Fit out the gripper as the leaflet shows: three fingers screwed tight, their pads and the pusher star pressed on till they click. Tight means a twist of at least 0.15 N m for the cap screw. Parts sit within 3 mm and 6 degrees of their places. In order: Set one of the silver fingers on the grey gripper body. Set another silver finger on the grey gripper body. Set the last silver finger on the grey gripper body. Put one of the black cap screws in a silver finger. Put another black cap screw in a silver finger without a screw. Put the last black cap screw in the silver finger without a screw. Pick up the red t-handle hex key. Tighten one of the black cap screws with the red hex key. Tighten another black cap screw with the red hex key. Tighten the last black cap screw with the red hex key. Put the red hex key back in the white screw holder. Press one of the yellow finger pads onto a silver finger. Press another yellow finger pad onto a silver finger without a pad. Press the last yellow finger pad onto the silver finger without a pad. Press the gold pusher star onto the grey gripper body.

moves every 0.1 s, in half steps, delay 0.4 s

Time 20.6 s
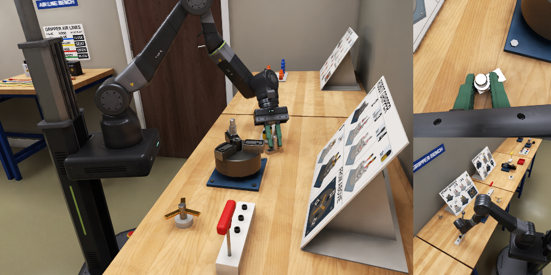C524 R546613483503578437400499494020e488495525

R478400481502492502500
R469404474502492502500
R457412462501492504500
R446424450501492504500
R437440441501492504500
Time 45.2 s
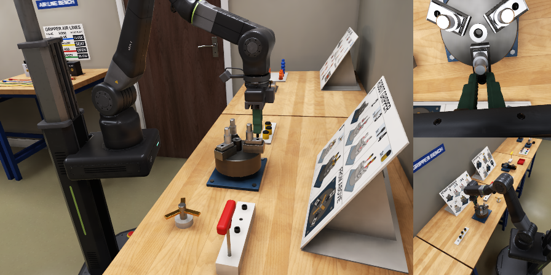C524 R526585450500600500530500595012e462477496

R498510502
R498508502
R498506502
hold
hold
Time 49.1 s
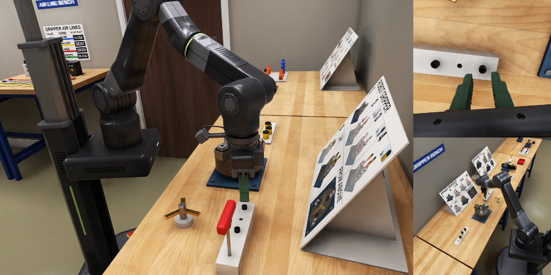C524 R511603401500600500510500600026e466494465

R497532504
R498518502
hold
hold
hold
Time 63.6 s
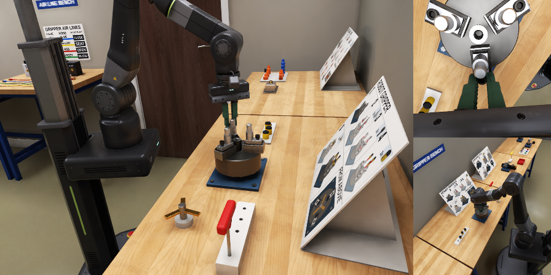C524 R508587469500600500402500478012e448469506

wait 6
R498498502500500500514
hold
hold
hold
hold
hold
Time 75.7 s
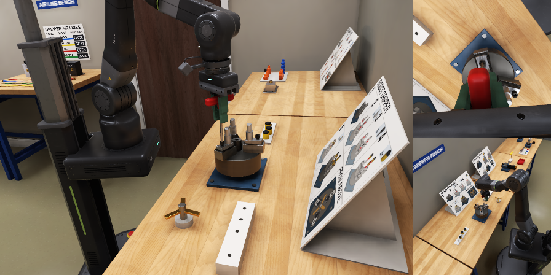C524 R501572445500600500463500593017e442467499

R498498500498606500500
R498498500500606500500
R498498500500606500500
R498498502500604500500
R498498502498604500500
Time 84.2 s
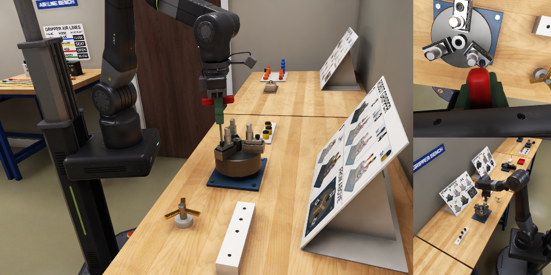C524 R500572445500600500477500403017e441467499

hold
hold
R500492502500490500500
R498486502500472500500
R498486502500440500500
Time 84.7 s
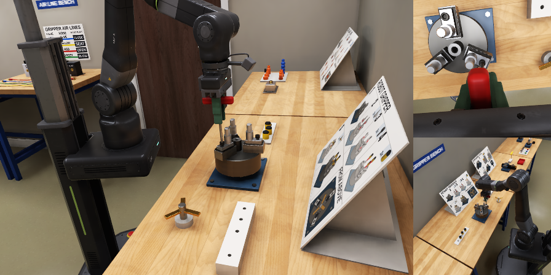C524 R500572445500600500467500406017e441467499

R498494502500410500500
R498498500498396500500
R498500500498392500500
R498498502500392500500
R498498502500394500500
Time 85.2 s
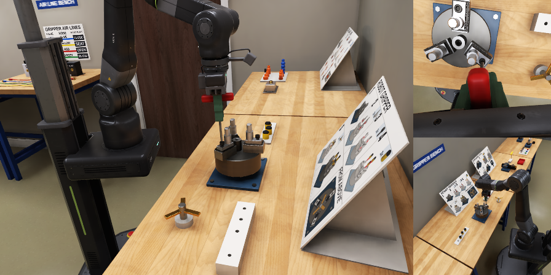C524 R500571445500600501509501400017e441467499

R498498500500394500500
R498500500500392500500
R500500502500392500500
R500498502500392500500
R500498502498392500500
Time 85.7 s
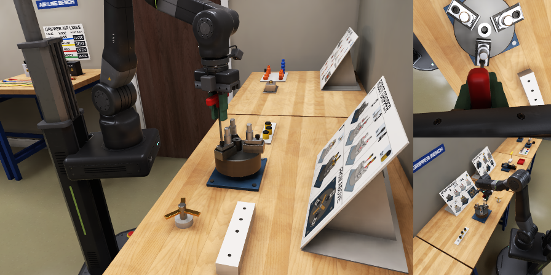C524 R500571444500600500589500455017e441467499

R500498500498392500500
R500498502500394500500
R500498502500394500500
R500498502500392500500
R500498502498392500500
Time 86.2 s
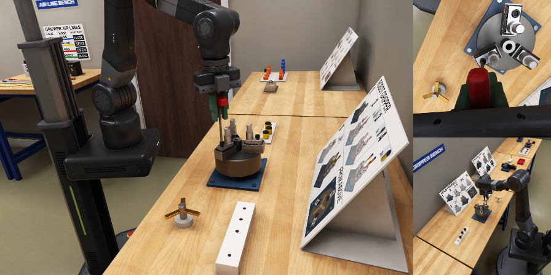C524 R500571444500600500585500553017e441467499

R500498502498392500500
R498498502500392500500
R498498502500392500500
R499498504500394500500
R499498504498394500500
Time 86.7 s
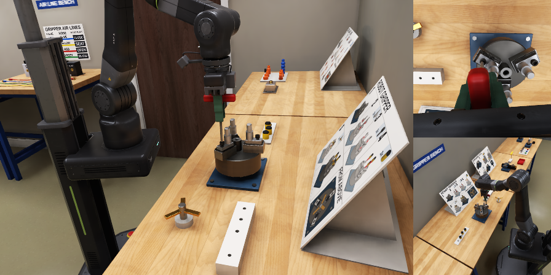C524 R501571444500600500500500600017e441467499

R499498504498392500500
R498498502500392500500
R498498502500392500500
R498498502500392498500
R497498504500400498500
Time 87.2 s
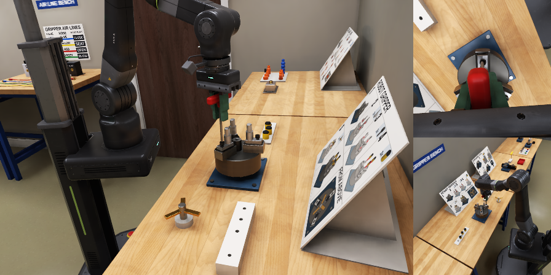C524 R501571444500600500415500553017e441467499

R497498504500438500500
R498498502
R498498502500496500500
hold
hold
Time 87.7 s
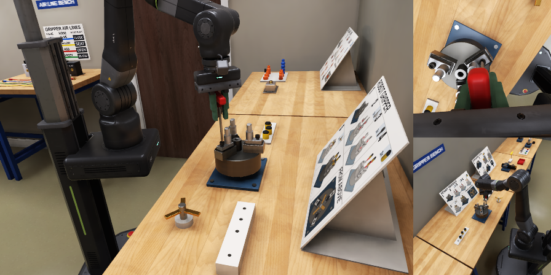C524 R501571445500600500405500469017e441467499

R500506502
R500512502498508500500
R500510502498546500500
R500502500498588500500
R500500498500606500500
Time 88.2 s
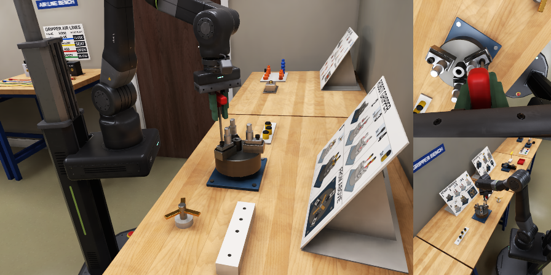C524 R501571445500600501406500467017e441467499

R500500498500608500500
R500500498500610500500
R498500500498610500500
R498500500498610500500
R498500500498610500500
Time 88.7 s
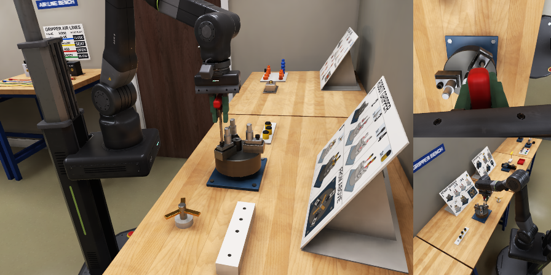C524 R501573445500600501408499540017e442468499

R498500498500610500500
R498500498500610500500
R498500500500610500500
R498500500500608500500
R498500500500608500500
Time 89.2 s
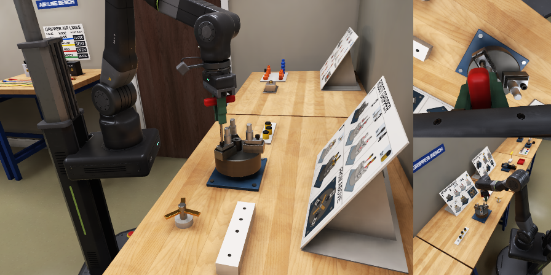C524 R501573444500600500488500599017e442468499

R498500500500610502500
R498500502500610502500
R496500501498610500500
R496500501498610500500
R498500502500610500500
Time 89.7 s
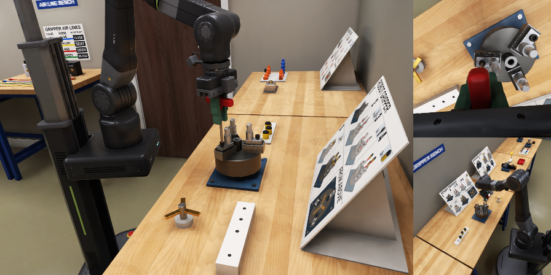C524 R501573444500600501579500561017e442468498

R498500502500610500500
R498500502500610500500
R498500502500608500500
R498500502500608500500
R500500502500610500500
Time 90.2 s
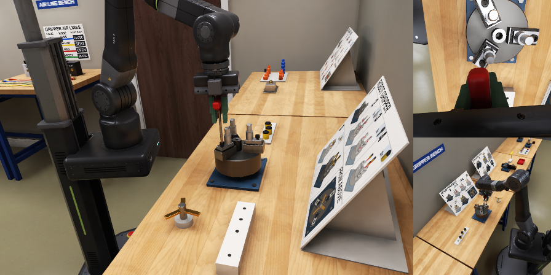C524 R500573444500600500593500463017e441467499

R500500502500610500500
R500500502500610500500
R500500502500602500500
R500500502500564500500
hold
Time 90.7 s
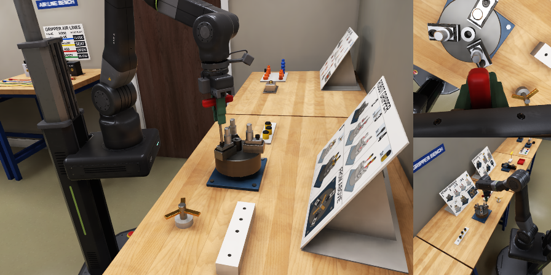C524 R500573445500600500515500401017e441467499

R498500502500504500500
hold
hold
R498492502500488500500
R498486500500472500500
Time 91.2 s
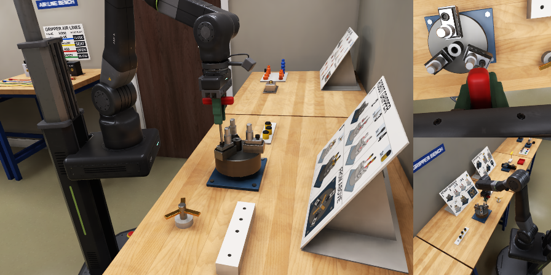C524 R500573445500600500467500406017e442467499

R498486500500440500500
R498494502500410500500
R498498502500396500500
R498498502498392500500
R498500500498392500500
R498500502500392500500
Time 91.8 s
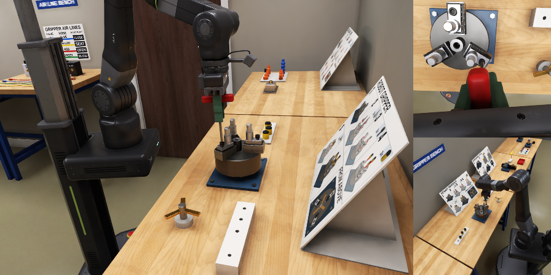C524 R500571444500600500499500400017e441467499

R498498500500394500500
R498498500500394500500
R500498502500392500500
R500498502500392500500
R500498502500392500500
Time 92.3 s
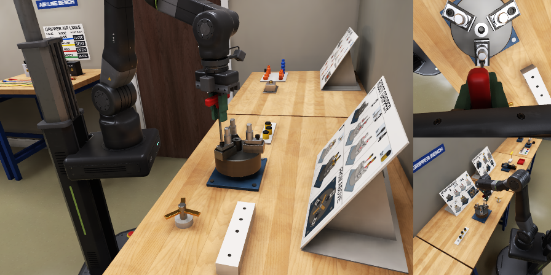C524 R500571444500600500585500447017e441467499

R500498500498392500500
R500498500498392500500
R500498502500394500500
R500498502500394500500
R500498502500392500500
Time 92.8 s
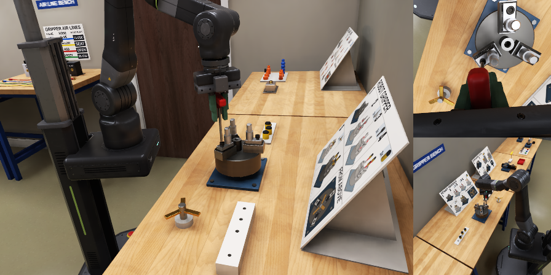C524 R500571444500600500590500544017e441467499

R499498504498392500500
R499498504498392500500
R498498502500392500500
R498500502500392500500
R498500502500394500500
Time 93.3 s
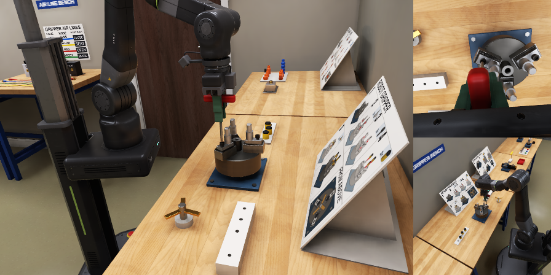C524 R501571444500600500510500599017e441467499

R499498504500394500500
R497498504500392500500
R497498504498392498500
R498498502498392498500
R498498502500400500500
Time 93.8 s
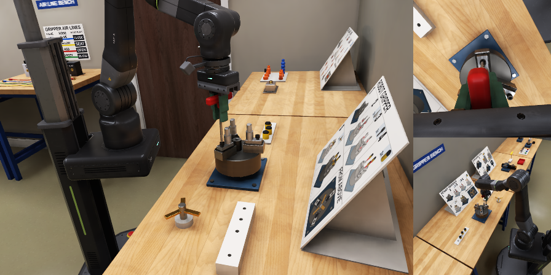C524 R501571444500600500421500561017e441467499

R498498502500438500500
R498498502500478500500
hold
hold
R500506502
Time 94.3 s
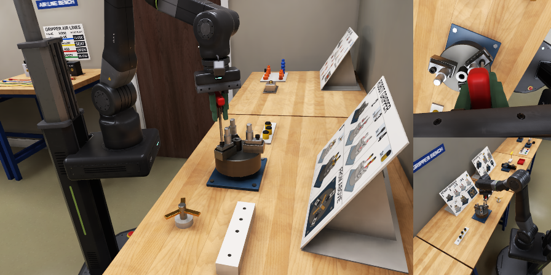C524 R501571444500600500404500471017e441467499

R499512504500506500500
R500508502500544500500
R500502500500588500500
R500500500500606500500
R500500500498608500500
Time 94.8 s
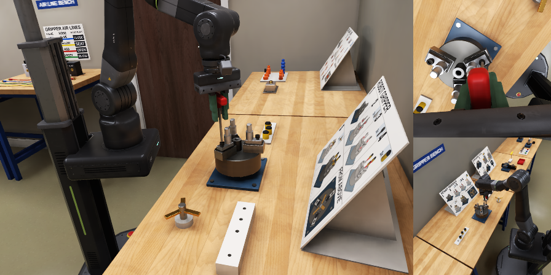C524 R501572445500600500405500468017e442467499

R500500500498610500500
R500500500500610500500
R500500500500610500500
R498500500500610500500
R498500500500610500500
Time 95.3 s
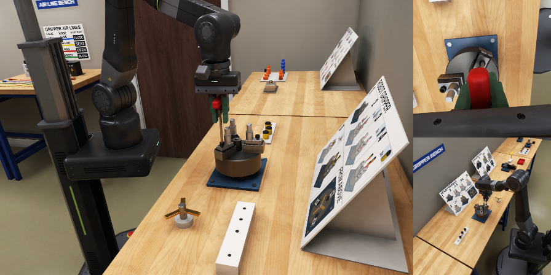C524 R501573445500600500413500549017e442468499

R498500500500610500500
R498500500498608500500
R498500500498608500500
R498500500500610500500
R498500500500610500500
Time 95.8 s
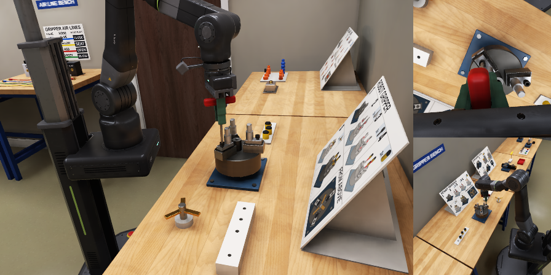C524 R501573444500600501499499600017e442468499

R498500500500610500500
R498500502498610500500
R498500502498610500500
R498500502500608500500
R498500502500610500500
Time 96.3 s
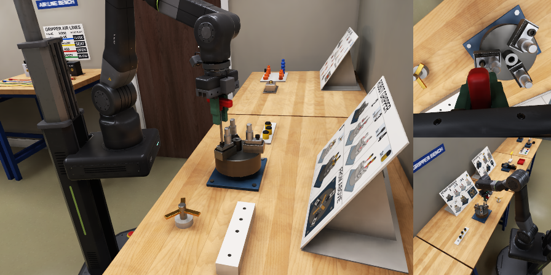C524 R501573444500600501585500553017e442468498

R498500502500610500500
R498500502500610500500
R498500502500610500500
R498500502500610500500
R500500502500608500500
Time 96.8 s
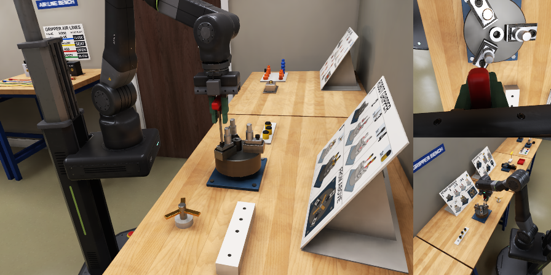C524 R500573444500600500589500453017e442467499

R500500502500608500500
R500500502500602500500
R500500502500564500500
R500500502500524500500
hold
